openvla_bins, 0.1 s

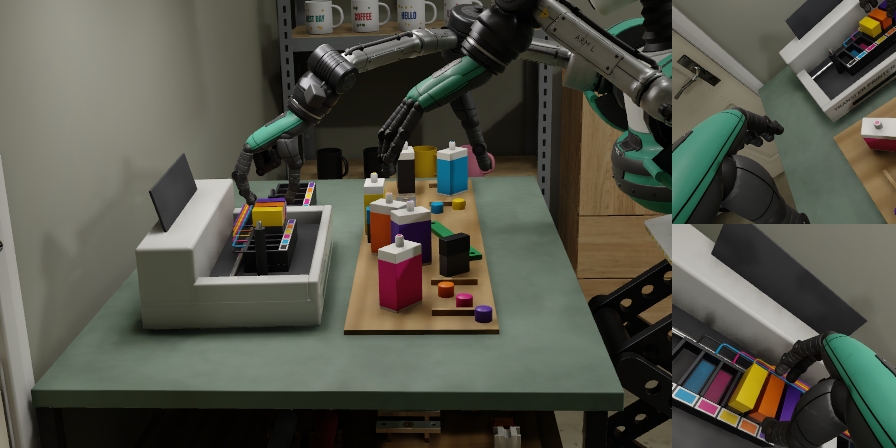R -104 -46 1517, 3 96 27, -100 1 8, 46, tips 15 17 124, 24 78 126, 6 78 125, -10 43 56, -22 41 51. L 125 -76 1189, 4 96 29, 99 -1 -10, 96, tips 15 12 123, 21 -106 124, 4 -106 125, -13 -107 122, -28 -104 102. Base. Camera 528, -4 -96 -29

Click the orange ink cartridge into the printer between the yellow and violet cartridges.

135 114 136 128 130 129 171 128 127 128 128 131 128 128 130 128 128 128 127 128 128 128 128 128 128 128 128 128 255 128 128 128 128 128 128 128 128 128 128 128 128 128 128 128 128 128 128
